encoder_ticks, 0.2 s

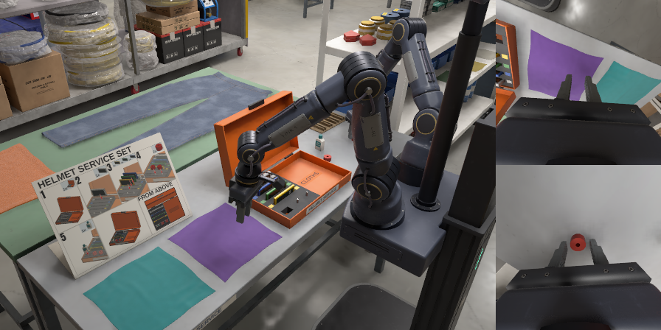R joints 11 37 -20 106 -15 25 12, 431 -388 28, 9 -5 -99, 45 89 -1, 44. L joints 12 4 -35 110 -11 47 -27, 301 483 182, 10 3 -99, -24 97 0, 25. Torso joints 549. Base. Camera -356 1205 976, 56 -63 -54, -75 -66 0
2175,2468,1817,3252,1881,2328,2188,44,2183,2096,1653,3303,1921,2584,1744,25,549,0,0,2048

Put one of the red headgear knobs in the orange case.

2184,2489,1820,3247,1883,2309,2187,44,2183,2096,1653,3303,1921,2584,1744,25,549,0,0,2048
